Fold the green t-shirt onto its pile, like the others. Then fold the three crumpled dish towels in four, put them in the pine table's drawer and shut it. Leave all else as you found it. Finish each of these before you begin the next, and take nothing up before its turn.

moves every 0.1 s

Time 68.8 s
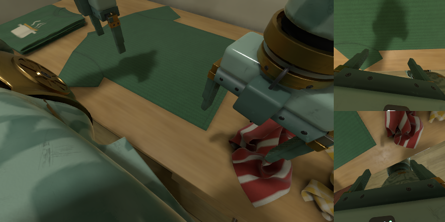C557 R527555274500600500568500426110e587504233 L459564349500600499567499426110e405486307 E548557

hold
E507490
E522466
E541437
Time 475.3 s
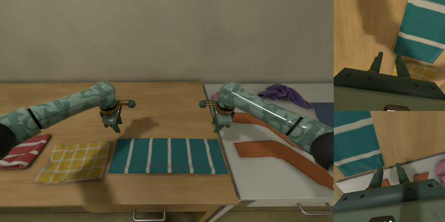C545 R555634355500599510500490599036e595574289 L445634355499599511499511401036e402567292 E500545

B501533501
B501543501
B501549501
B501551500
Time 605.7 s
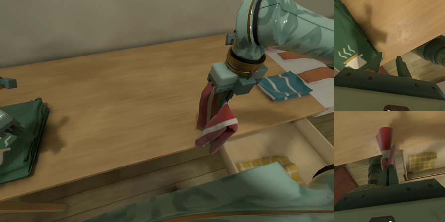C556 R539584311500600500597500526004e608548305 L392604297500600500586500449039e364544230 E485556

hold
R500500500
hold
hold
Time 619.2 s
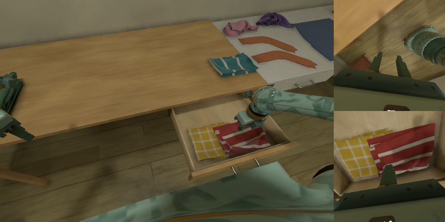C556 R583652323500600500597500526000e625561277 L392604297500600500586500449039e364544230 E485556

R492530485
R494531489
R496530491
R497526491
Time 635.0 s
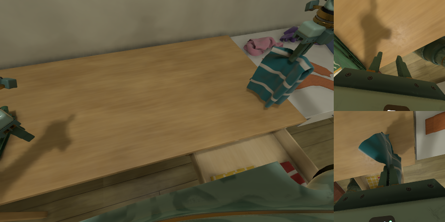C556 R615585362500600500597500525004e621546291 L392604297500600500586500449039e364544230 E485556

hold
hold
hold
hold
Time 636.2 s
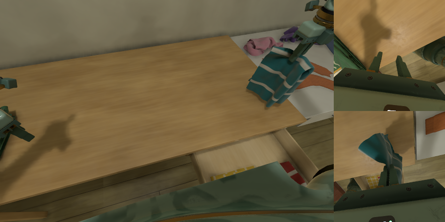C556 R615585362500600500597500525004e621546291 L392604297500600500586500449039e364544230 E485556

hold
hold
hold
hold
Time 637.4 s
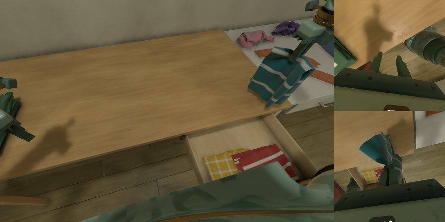C556 R615585361500600500597500525004e621546291 L392604297500600500586500449039e364544230 E485556

B436498500
B438499500
B443499500
B451499499
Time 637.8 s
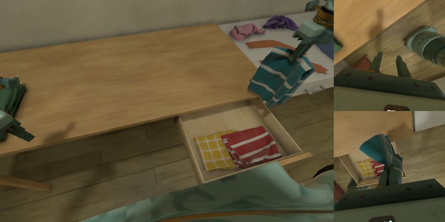C556 R615585362500600500597500525004e622546289 L392604297500600500586500449039e365544227 E485556

B461499499
B473499500
B487499500
hold
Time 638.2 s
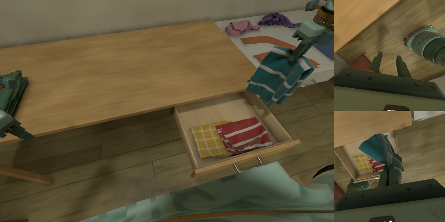C556 R615585362500600501597500525004e621546292 L392604297500600500586501449039e364544231 E485556

hold
hold
hold
hold
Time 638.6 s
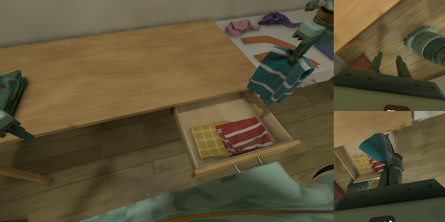C556 R615585362500600500597500525004e621546291 L392604297500600500586500449039e364544230 E485556

R500500500
hold
hold
hold
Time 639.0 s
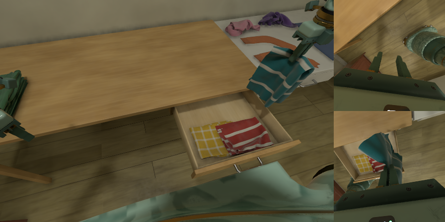C556 R615586361500600500597500525004e621546291 L392604297500600500586500449039e364544230 E485556

hold
hold
hold
hold
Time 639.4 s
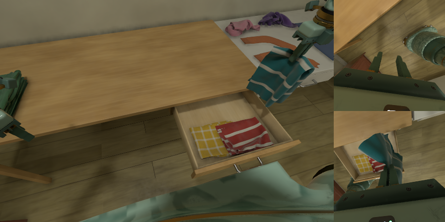C556 R615586361500600500597500525004e621546291 L392604297500600500586500449039e364544230 E485556

hold
hold
hold
hold
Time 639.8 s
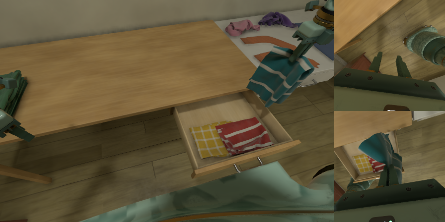C556 R615586362500600500597500525004e621546291 L392604297500600500586500449039e364544230 E485556

hold
hold
hold
hold
hold
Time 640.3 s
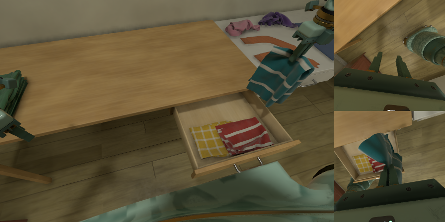C556 R615586362500600500597500525004e621546291 L392604297500600500586500449039e364544230 E485556

hold
hold
hold
hold
R493507494
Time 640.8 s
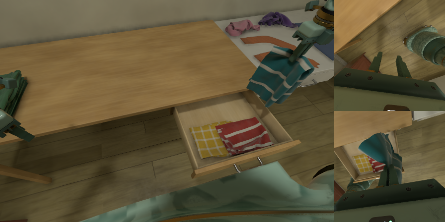C556 R615586361500600500597500525004e621546291 L392604297500600500586500449039e364544230 E485556

R487514489
R486518489
R489520492
R493524496
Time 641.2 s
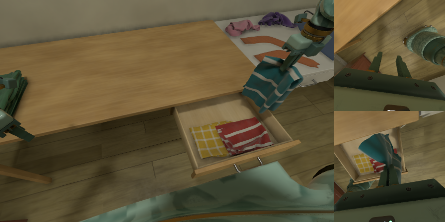C556 R610594357501600500597499525004e624547287 L392604297500600500586500449039e364544230 E485556

R496526498
R498528499
R498530499
R498529499
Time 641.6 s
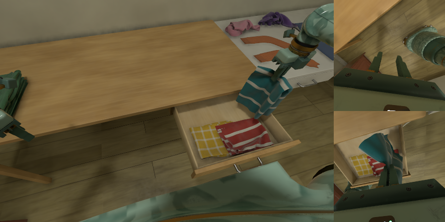C556 R609607357500600500597500525004e623551286 L392604297500600500586500449039e364544230 E485556

R497528499
R494525499
R491523498
R488520497501500499500
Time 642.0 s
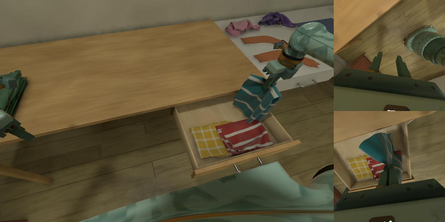C556 R606618357500600500597500525004e622555286 L392604297500600500586500449039e364544230 E485556

R483518496501499498500
R477513496501499497500
R473509495501500497500
R469507494501500496500
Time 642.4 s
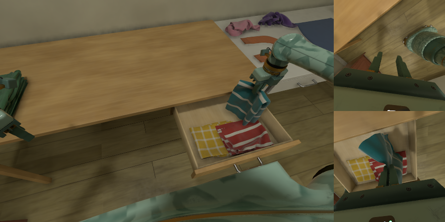C556 R596623355505600502597495525004e621558287 L392604297500600500586500449039e364544230 E485556

R466507493501500495500
R466507493501500495500
R466508493501500495500
R467509493502500495500
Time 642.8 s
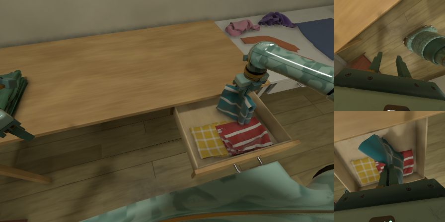C556 R581627352513599503596487525004e616562291 L392604297500600500586500449039e364544230 E485556

R467510493502500494500
R467513492501500494500
R467515492501500494500
R468517493502500495500
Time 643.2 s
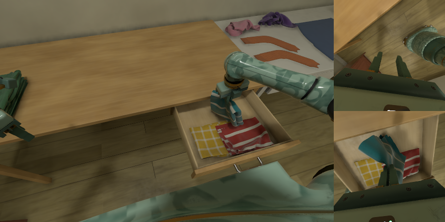C556 R567633349521598505594478525004e609569296 L392604297500600500586500449039e364544230 E485556

R470519493502500495500
R471522493501500495500
R473523493501500496500
R474524493501500497500
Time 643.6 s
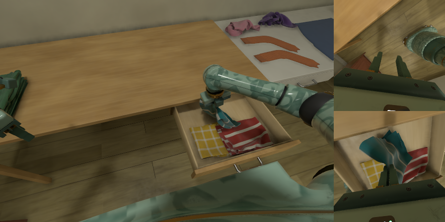C556 R555642346528596507593471524004e598577300 L392604297500600500586500449039e364544230 E485556

R477524494501500497500
R486515496
R495505499
hold
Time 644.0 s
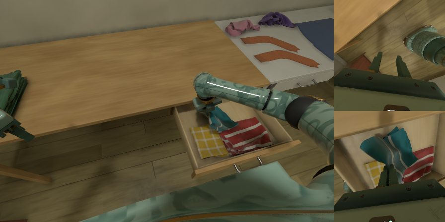C556 R550648345530595508592469524004e592581301 L392604297500600500586500449039e364544230 E485556

R500499499
hold
hold
hold
hold
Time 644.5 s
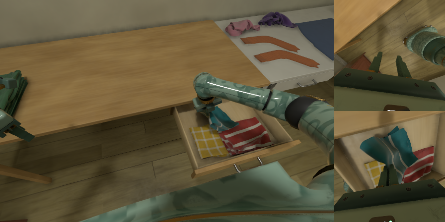C556 R550648345530595508592469524004e592581300 L392604297500600500586500449039e364544230 E485556

R494510498
R487520497
R484523495
R485522496
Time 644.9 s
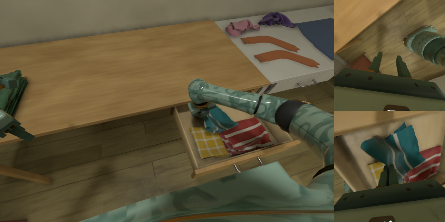C556 R545656344530595507592469524004e587585300 L392604297500600500586500449039e364544230 E485556

R486522496
R486522495501499501500
R487520495500499502500
R487518496500500503500
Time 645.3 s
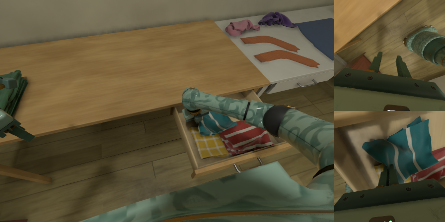C556 R539665342528596507593471524004e581589299 L392604297500600500586500449039e364544230 E485556

R489515496500500504500
R491513496499500504500
R492510497499500503500
R493507498499500503500
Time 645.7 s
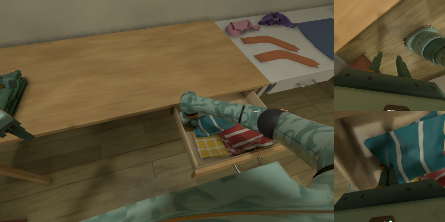C556 R535670341524597506594476524004e578591298 L392604297500600500586500449039e364544230 E485556

R496504498
R499501499
hold
hold
hold
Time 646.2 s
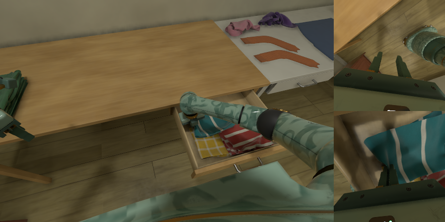C556 R534671341522597506594477525004e577592298 L392604297500600500586500449039e364544230 E485556

R498500499499500504510
R497500499499500507516
R497499499498500508500
R497499499498500508504
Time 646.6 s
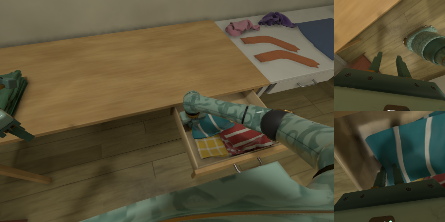C556 R533671341513599503596487525024e580592297 L392604297500600500586500449039e364544230 E485556

R496499499498500507500
R497497498499500505500
R497492499499500504500
R497486499499500503500
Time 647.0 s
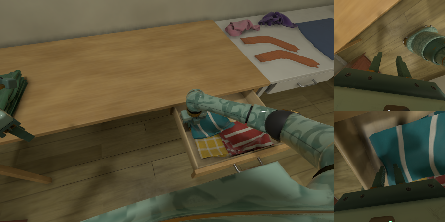C556 R532669340506600501597494525024e582591297 L392604297500600500586500449039e364544230 E485556

R497477500499500503500
R498470500500500503503
R498467499
R499466499499500501500
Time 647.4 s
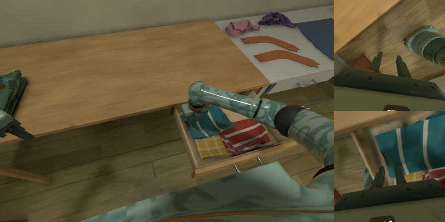C556 R531656340502600502597497525027e587587298 L392604297500600500586500449039e364544230 E485556

R503466501499500501500
R508468502499500501500
R515468503499500501500
R521467504499500501503
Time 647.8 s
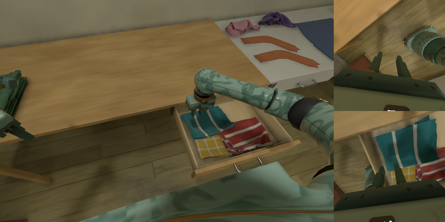C556 R535642341500600501597499525028e594581300 L392604297500600500586500449039e364544230 E485556

R527466505
R529467505
R519479503
R507492501
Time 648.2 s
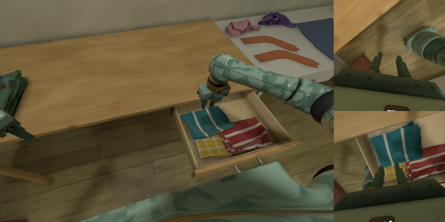C556 R544631342500600500597500526030e602573299 L392604297500600500586500449039e364544230 E485556

hold
hold
R515500492500493498500
R530501484501486497503
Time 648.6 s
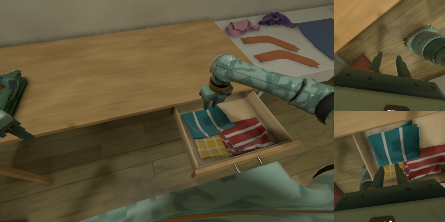C556 R548632340502600501595498532030e604572298 L392604297500600500586500449039e364544229 E485556

R536501480502483496500
R534501480502482496500
R533502481502482496500
R533502481502483495500
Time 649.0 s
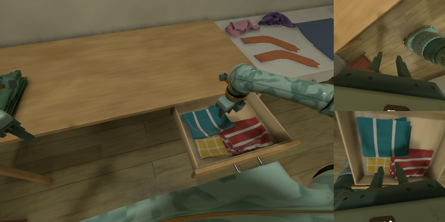C556 R561632333506600505585492553033e616566289 L392604297500600500586500449039e364544230 E485556

R532502479503483495500
R530503479503483496500
R528503478504483496500
R526503478504483496500
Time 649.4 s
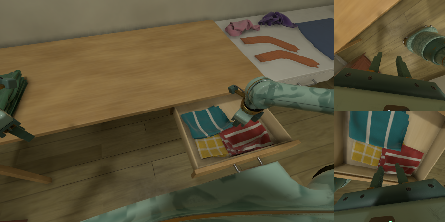C556 R575634323511599513566483574033e626557279 L392604297500600500586500449039e364544230 E485556

R524504477505483496500
R522505476505483496500
R519504475506483496500
R517504474506484496500
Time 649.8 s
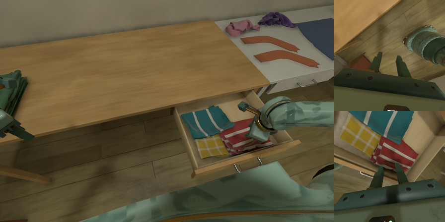C556 R584636312512596524544473586033e631545272 L392604297500600500586500449039e364544230 E485556

R516505473507484496500
R516506473508484497500
R515506472508484497500
R514507472508484498500
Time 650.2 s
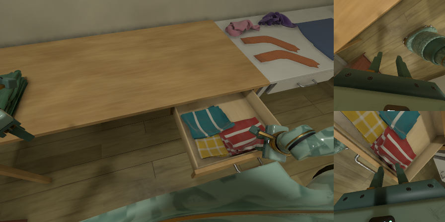C556 R590639301509592537522461590033e633535268 L392604297500600500586500449039e364544230 E485556

R513508472509484498500
R513509472509484499500
R510509474509485499500
R508510477509486500500
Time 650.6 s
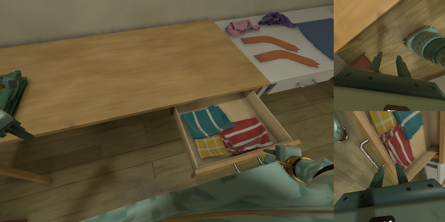C556 R596642289501586551502449586033e633533267 L392604297500600500586500449039e364544230 E485556

R505511482508488500500
R503511485506490500500
R502512488505491501500
R500513490505492501500
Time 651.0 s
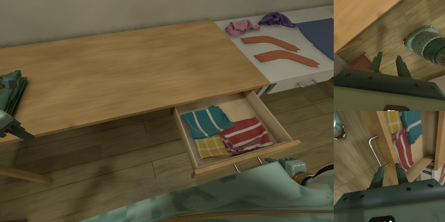C556 R597648283492581558490442581033e634539266 L392604297500600500586500449039e364544230 E485556

R499515491504493501500
R498516492504493500500
R497517492503494500500
R495518492503495501500
